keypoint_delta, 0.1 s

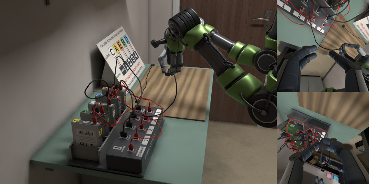R 121 477 1226, -29 84 -46, 93 35 6, 12, tips 0 -17 146, 12 8 146, -12 17 147. L 118 390 1059, -2 94 33, -20 -33 92, 32, tips 0 25 145, 12 -24 146, -12 -24 147. Base. Camera 690, -1 43 90, 100 2 0

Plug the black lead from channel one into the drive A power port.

R517496482494474470470468465t500505498i500500500m500491497 L529502560484496504481499504t500500501i500499501m500500500 B500500500
